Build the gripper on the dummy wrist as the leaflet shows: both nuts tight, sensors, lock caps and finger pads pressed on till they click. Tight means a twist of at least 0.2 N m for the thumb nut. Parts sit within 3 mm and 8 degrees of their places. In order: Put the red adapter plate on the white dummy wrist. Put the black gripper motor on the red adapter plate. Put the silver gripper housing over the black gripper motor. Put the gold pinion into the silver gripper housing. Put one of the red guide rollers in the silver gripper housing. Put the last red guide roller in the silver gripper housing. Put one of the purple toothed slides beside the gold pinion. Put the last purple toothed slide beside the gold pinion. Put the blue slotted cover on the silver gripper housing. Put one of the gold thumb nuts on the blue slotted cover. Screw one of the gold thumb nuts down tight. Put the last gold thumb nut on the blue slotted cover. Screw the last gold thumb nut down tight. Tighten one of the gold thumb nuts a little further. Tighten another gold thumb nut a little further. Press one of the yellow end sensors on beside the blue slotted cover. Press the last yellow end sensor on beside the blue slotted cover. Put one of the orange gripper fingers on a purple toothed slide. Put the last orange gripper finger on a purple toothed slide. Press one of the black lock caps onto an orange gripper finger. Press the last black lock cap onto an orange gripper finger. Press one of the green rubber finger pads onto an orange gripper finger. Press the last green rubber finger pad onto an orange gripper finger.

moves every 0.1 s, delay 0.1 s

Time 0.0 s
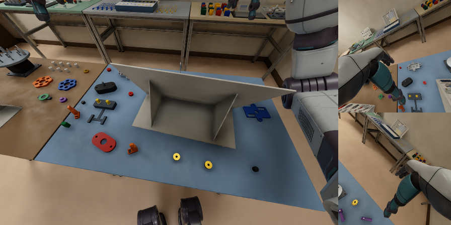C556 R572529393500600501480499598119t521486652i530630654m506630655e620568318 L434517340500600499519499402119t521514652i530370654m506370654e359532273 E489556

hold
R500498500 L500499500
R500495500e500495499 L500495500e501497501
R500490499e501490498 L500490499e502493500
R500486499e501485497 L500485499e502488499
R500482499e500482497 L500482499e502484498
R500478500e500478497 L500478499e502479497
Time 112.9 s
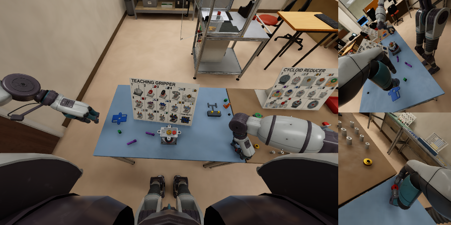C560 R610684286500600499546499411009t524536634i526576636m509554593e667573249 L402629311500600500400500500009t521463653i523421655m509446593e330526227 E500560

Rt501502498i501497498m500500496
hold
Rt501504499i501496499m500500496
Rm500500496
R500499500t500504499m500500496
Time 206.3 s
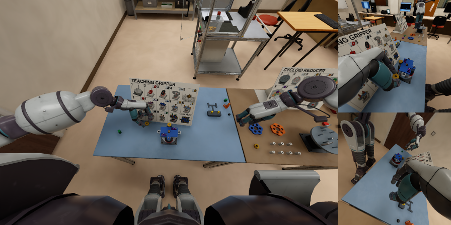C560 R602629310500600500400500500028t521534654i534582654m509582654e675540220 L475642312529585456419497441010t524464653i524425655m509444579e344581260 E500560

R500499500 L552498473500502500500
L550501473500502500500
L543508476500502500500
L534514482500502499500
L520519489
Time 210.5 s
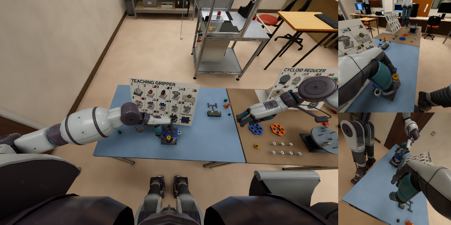C560 R602629310500600500400500500028t521534654i534582654m509582654e675540220 L501654298529585456417500444018t522470653i523419656m509446584e358602266 E500560

Lm500502505
Lt499498500m500502505
Lt500498500m500500503
Lm500500503
L500500500501500500500m500499502
L501500499507501504500m500499502
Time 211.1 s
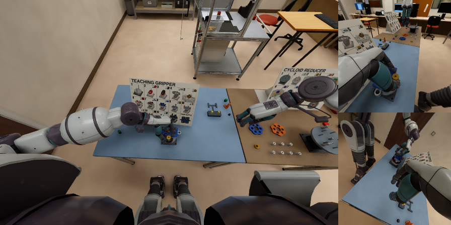C560 R602629310500600500400500500028t521534654i534582654m509582654e675540220 L501654298529585456417500444016t522468653i523416655m509448590e358602266 E500560

L501499497513502508500m500499502
L503498496516502510500m500499502
L502498496516502510500
L502498496516503510500
L502498496517503510500
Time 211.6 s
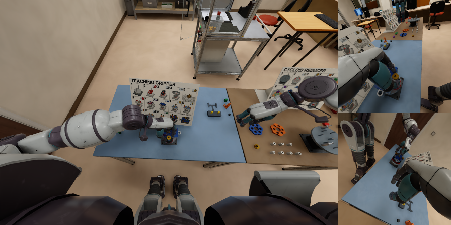C560 R602629310500600500400500500028t521534654i534582654m509582654e675541220 L501654297514597479415501448016t522468653i523416655m509446593e361605267 E500560

L503499496517502511500
L502499497515502510500e513512504
L497499506510502507500
L491499513
L486501509
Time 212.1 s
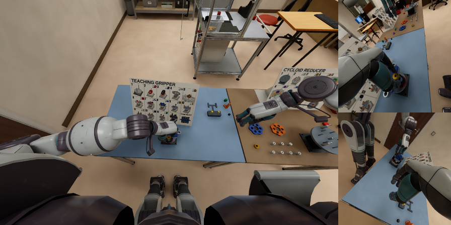C560 R602630311500600500400500500028t521534654i534582654m509582654e675541220 L499654300500600499413500451016t522468653i523416655m509446593e364608269 E500560

L486501497
L499501480
L509501477
L509500484
Li501508499
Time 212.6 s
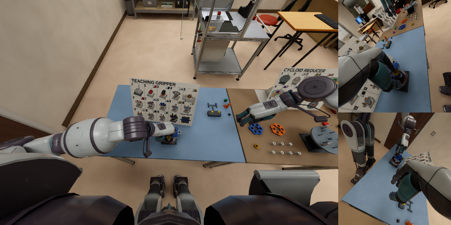C560 R602630311500600500400500500028t521534654i534582654m509582654e675541220 L499654295500600499413500451019t522468653i522410655m509446593e363609265 E500560

L500500498500500500500i501509499
Li501510499
Li501511499
Li502512498
L497501501i502513498
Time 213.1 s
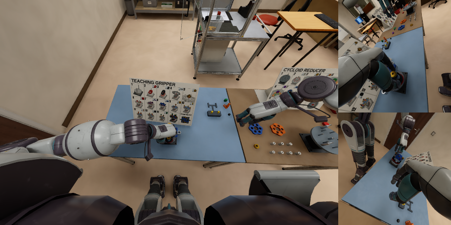C561 R602629311500600500400500500028t521534654i534582654m509582654e675541220 L499654294500600499413500451019t522468653i522411656m509446593e363610265 E500560

L491501511i502513498
L486501516i501513497
L495502500i501515497
L506502483499500500500i501514497
L509501481
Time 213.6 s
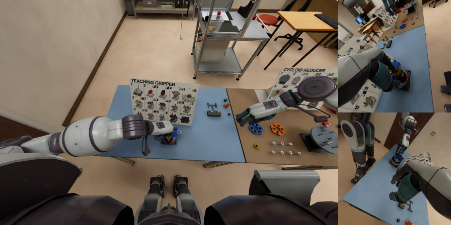C561 R602630311500600500400500500028t521534654i534582654m509582654e675541220 L498654297501600500413500450018t522468653i522413655m509446593e363609265 E500560

Li502517496
Li503518496
L497501499i502516496
Li502515497
hold
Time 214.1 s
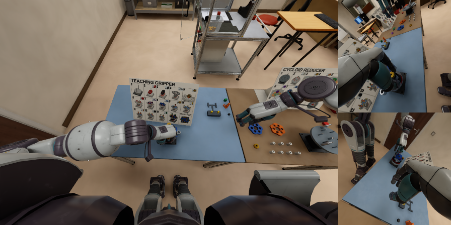C560 R602630311500600500400500500028t521534654i534582654m509582654e675541220 L500655293501600499413500451016t522468653i523417655m509446593e363610265 E500560

L496500501499500500500i501514497
L496500500494499498500
L495500499489499495500e489485503
L495499499486499493500
L498498501486499492500i500507498
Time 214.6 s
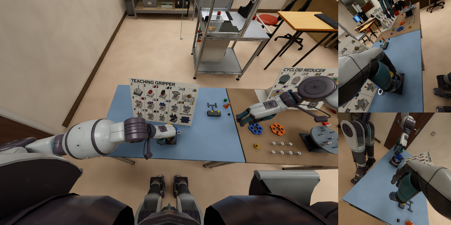C560 R602629311500600500400500500028t521534654i534582654m509582654e675541220 L500654292506599486413499451011t522468653i524427653m509446593e361606266 E500560

L510499507490499494500i499501499
L519499515i499496500
L508500528i498493501
L489500535i498491502
L474500521i499492502
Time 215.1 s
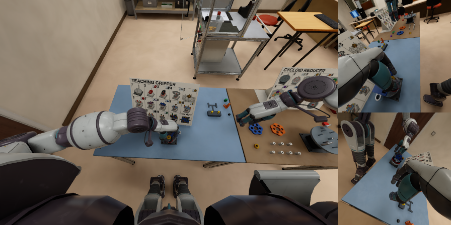C560 R602630311500600500400500500028t521534654i534582654m509582654e674541220 L501654300511597477413499451017t524472654i524423653m509446593e362605271 E500560

L473499499t497495499i499494502
L491500474
L512500465t500499500
L528500477
L528501498i501511498
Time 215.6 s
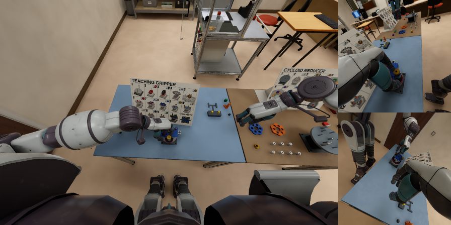C560 R602630311500600500400500500028t521534654i534582654m509582654e675541220 L501654293512597478413499450017t521467653i522414656m509446593e360605267 E500560

L509499525i501504499
L487500535i500501500
L472500522500500500500t498499500
L473500499t496495499
L492500474t499499500
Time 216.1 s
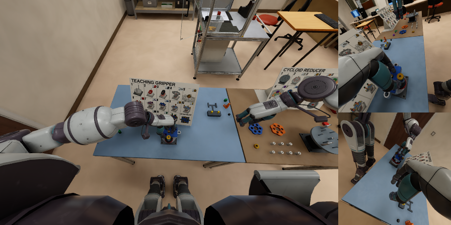C561 R603629311500600500400500500028t521534654i534582654m509582654e675540220 L496654301512597477413499451016t521468653i523417655m509446593e358601268 E500560

L513500465e504511492
L528500477
L527501499i502511498
L508499525
L487500535i500501500
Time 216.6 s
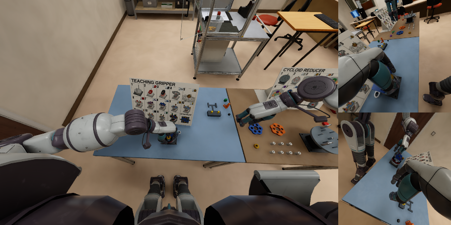C560 R602630311500600500400500500028t521534654i534582654m509582654e675541220 L504654295511597478413499451015t521468653i523417655m509446593e363607271 E500560

L473500522i499499500
L474500498t498495499
L492500473t500498499
L512500465
L527500477
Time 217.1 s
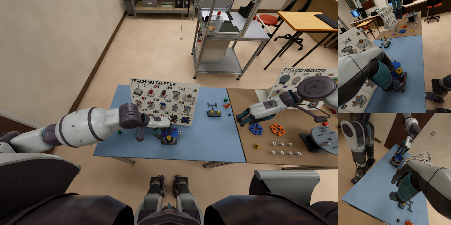C561 R603629311500600500400500500028t521534654i534582654m509582654e676541220 L497654297512597478413499450019t521467653i522409655m509446593e359602266 E500560

L527501499t500501500i502511499
L509499526
L488500535i500501500
L473501522
L473501498t497495499
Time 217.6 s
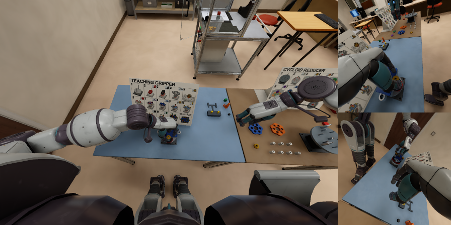C560 R602629311500600500400500500028t521534654i534582654m509582654e675541220 L500654302511597478413499451018t522470653i523417655m509446593e360603270 E500560

L491500473t499498500
L513499464t500499500e504511492
L528499477
L527501499i501512499
L509500526i500504499
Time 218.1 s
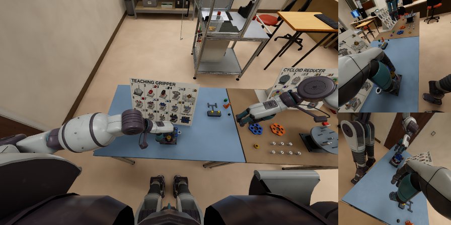C560 R602630311500600500400500500028t521534654i534582654m509582654e675541220 L503654294511597478413499451015t521467653i523417655m509446593e363607269 E500560

L488500535i500501500
L473500522i500499500
L473500499t497495499
L492501473
L513500464
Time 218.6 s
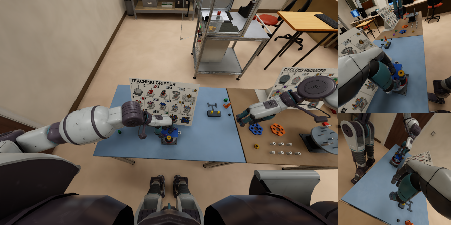C561 R603629311500600500400500500028t521534654i534582654m509582654e675541220 L496654299512597478413499450017t521467653i522414655m509446593e357600267 E500560

L528500477
L526501499i502511499
L508499526
L488500536i500501500
L473500522t499499500
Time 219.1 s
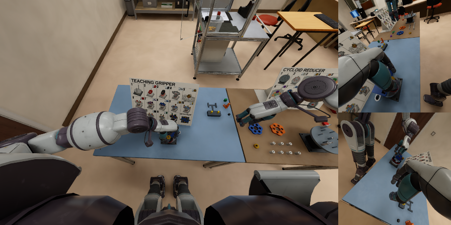C560 R602630311500600500400500500028t521534654i534582654m509582654e675541220 L502654300511597478413499451019t524472654i523417655m509446593e362605271 E500560

L473500498t497495499
L492500473t499499500
L513500464
L528500477e519522506
L527501499i502511498
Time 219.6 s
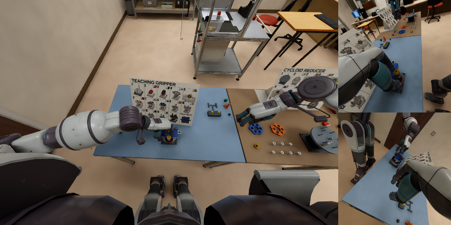C560 R602630311500600500400500500028t521534654i534582654m509582654e675541220 L501654293512597478413499450017t521467653i523414655m509446593e360606266 E500560

L508499526i500504499
L489500536i500501500
L480500525t499499500i499499501
L484501506t498495499i500499500
L492501495
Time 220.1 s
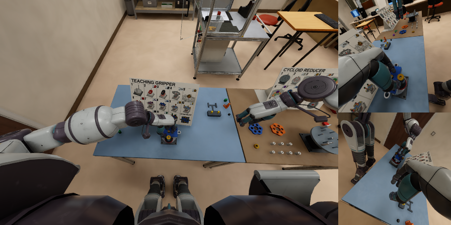C561 R603629311500600500400500500028t521534654i534582654m509582654e675541220 L499654302512597477413499451016t521468653i523417655m509446593e360602270 E500560

Lt500499500
hold
L500500500
L498500500
L494501496
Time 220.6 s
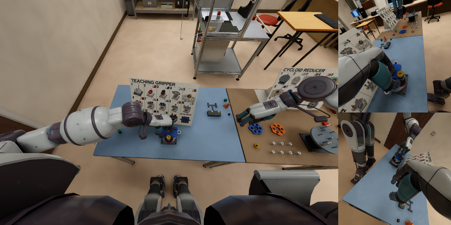C561 R602630311500600500400500500028t521534654i534582654m509582654e675541220 L498654302511597478413499451015t521467653i523417654m509446593e359602269 E500560

L492501490
L502501476
L516500468
L527500477
L526500500i501510499
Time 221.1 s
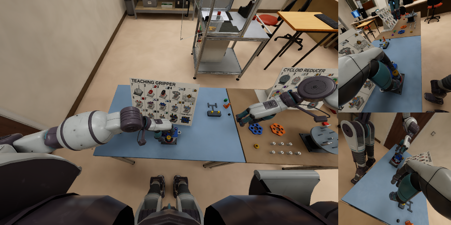C561 R602630311500600500400500500028t521534654i534582654m509582654e675541220 L500654292512597477413499450017t521467653i522412655m509446593e361606266 E500560

L509499526i500503500
L488500536i500501500
L473501522i500499500
L473500499
L492500473
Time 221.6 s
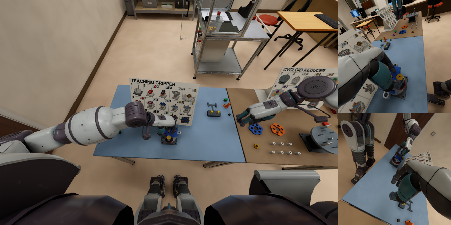C561 R602630311500600500400500500028t521534654i534582654m509582654e675541220 L497654300511597477413499451016t521468653i523417655m509446593e359602268 E500560

L512500465
L527500477e518522506
L526501501i501510499
L509500526i500503500
L488500535i500501500
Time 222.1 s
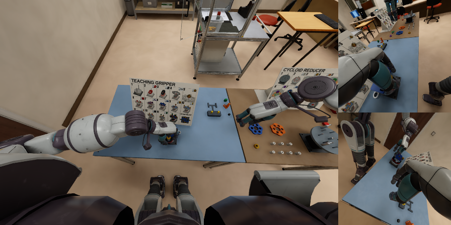C560 R602629311500600500400500500028t521534654i534582654m509582654e675541220 L504654296511597478413499451016t523468654i523417655m509446593e364608270 E500560

L473500522
L473500500t495494499
L492500474
L512500464
L527500476
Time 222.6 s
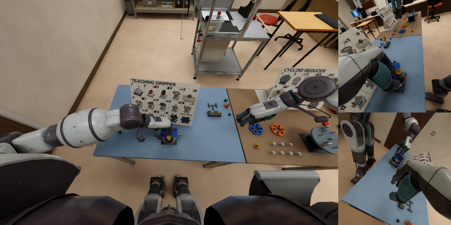C561 R603629311500600500400500500028t521534654i534582654m509582654e676541220 L498654296512597478413500450019t521467653i522409656m509446593e359604266 E500560

L526501500i501510499
L509499526i500502500
L488500536
L473501522
L473500500
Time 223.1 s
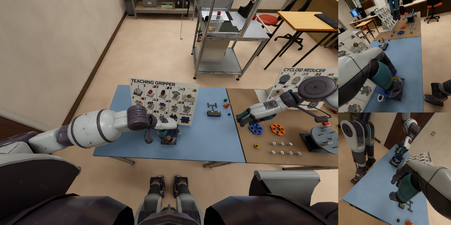C560 R602629311500600500400500500028t521534654i534582654m509582654e675540220 L501654301511597478413499451019t523471654i523417655m509446593e361604270 E500560

L491500473
L512500464
L527500476e519521505
L527501501i501510499
L509499527
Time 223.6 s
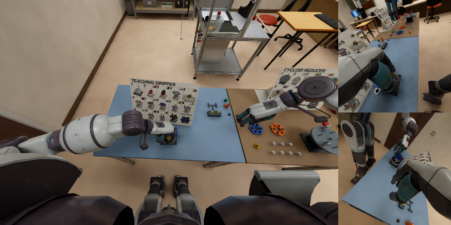C560 R602629311500600500400500500028t521534654i534582654m509582654e675541220 L504654294511597478413499451015t521467653i523417655m509446593e363608269 E500560

L488501535i500501500
L473500522i500499500
L473500499
L491500474
L512500465
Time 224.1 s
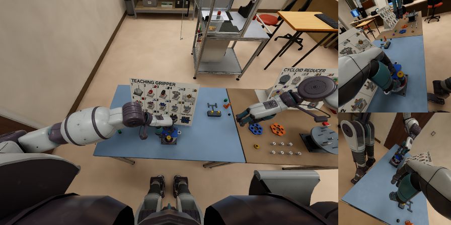C561 R603629311500600500400500500028t521534654i534582654m509582654e675541220 L497654298512597478413499450018t521467653i522413656m509446593e358602266 E500560

L527500477i501504499
L527501499i501510499
L509500526i500503500
L487500535i500501500
L473500522t499500500
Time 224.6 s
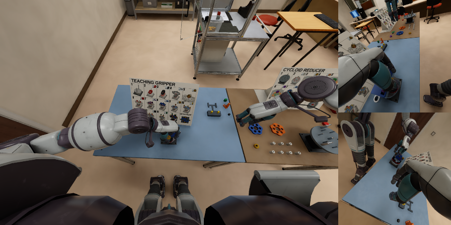C560 R602630311500600500400500500028t521534654i534582654m509582654e675541220 L504654298511597477413498451018t527470654i523417655m509446593e363607271 E500560

L472500501t492495499i500499500
L491501474t498498499
L512500465t500499500
L528500477i501504499
L527500500i502511498
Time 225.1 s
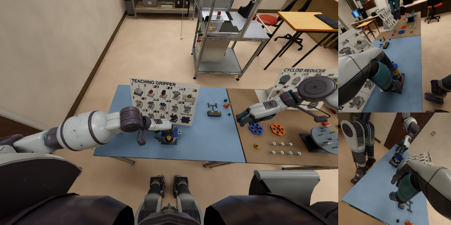C560 R602630311500600500400500500028t521534654i534582654m509582654e675541220 L502654292512597478413499450017t521467653i523414655m509446593e361607266 E500560

L508500525i500503500e510500520
L487500535
L473500522i499499500
L473500500t494494499
L491501474t498498499
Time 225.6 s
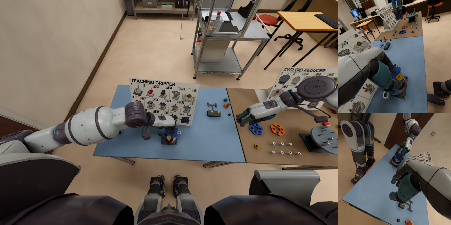C561 R602629311500600500400500500028t521534654i534582654m509582654e675541219 L497654300512597477413499451016t521468654i523417655m509446593e359602268 E500560

L512500465t500500499
L527500477
L527501500i501511499
L509499526i500503500
L488500535
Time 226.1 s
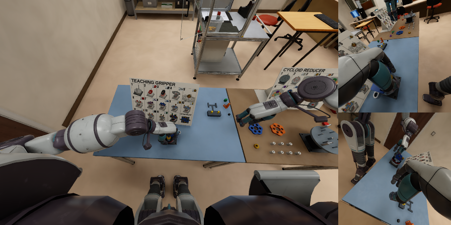C560 R602629311500600500400500500028t521534654i534582654m509582654e675541220 L505654296511597478413499451016t522468653i523417655m509446593e364609270 E500560

L473500521i500499500
L472501500t494494500
L491501474
L513500465t500499500
L528499476
